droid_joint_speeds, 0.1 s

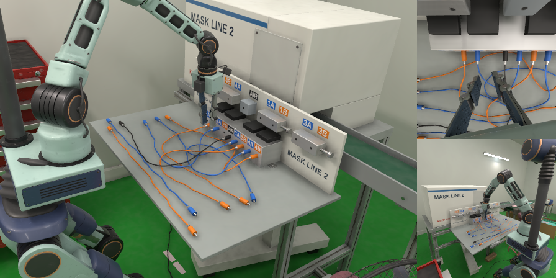R joints -38 32 -43 105 31 49 -36, 530 51 97, 9 3 -100, 28 -96 0, 30. Torso joints 295. Base. Camera -151 -991 696, 48 73 -48, 85 -53 5

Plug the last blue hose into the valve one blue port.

[-0.34, -0.29, 0.16, 0.35, -0.20, -0.18, -0.16, 0.79, 0.000, 0.000, 0.000, 0.00]
